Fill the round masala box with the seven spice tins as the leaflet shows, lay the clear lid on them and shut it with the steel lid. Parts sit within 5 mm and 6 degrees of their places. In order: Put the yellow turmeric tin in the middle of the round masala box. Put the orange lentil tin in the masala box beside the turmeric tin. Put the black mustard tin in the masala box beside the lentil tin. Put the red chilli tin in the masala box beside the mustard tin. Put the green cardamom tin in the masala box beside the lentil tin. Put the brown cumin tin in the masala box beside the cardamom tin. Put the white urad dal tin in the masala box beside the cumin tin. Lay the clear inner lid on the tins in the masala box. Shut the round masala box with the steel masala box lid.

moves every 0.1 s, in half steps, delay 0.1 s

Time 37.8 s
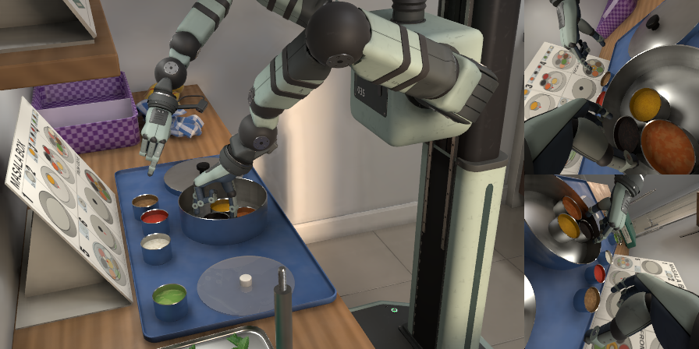C527 R436636542469595494502494400048t512498605i513580605m505537562r491534555e486548614 L471646510496599490595500468045t513501605i512422605m505464557r492466550e526551465

R515502421504484502500 L505452441498512507500i500498500m500500504r500500504e554488437
R515502421504484502500 L507478404497520511500e566512410
R512504427504486499500 L507490386495524513500e578526402
R511502435504488499500 L508490384494524514500r500500501
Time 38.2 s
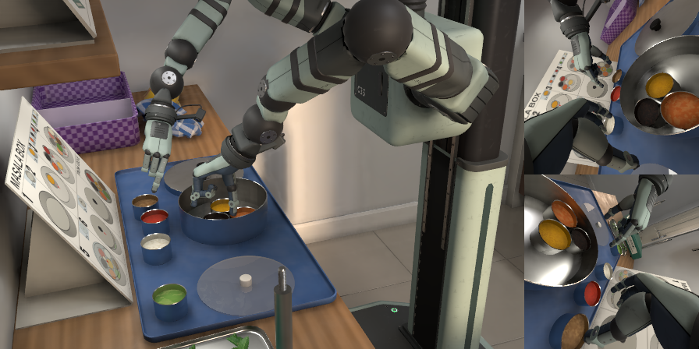C527 R439637526470595494514498401048t512498605i513580605m505537562r491534555e484550600 L472638495489599488591505458047t512502605i512420605m505464561r492466555e538548453

R509506457503492500500 L508490387495524515500
R507508475500494500500 L508488390495526515500m500500501
R503512489 L506490388494526514500
R502512496 L503490394494524514500
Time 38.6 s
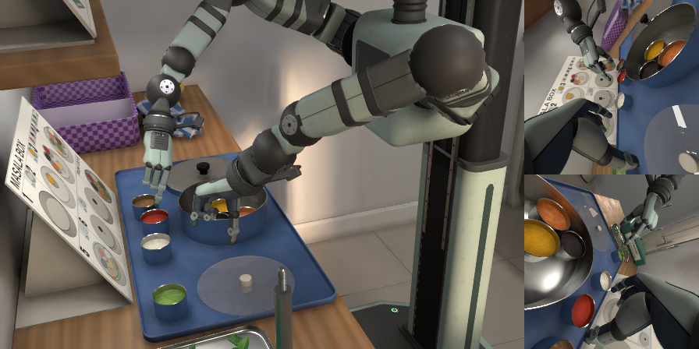C527 R441639517471595494520500402048t512498605i513580605m505537562r491534555e483552591 L473636471477596487581512442047t512502605i512420605m505464562r492466555e557554437

L504492418495518510500
L505494444497512508500
R501498504 L503496473
L503498492499502501500
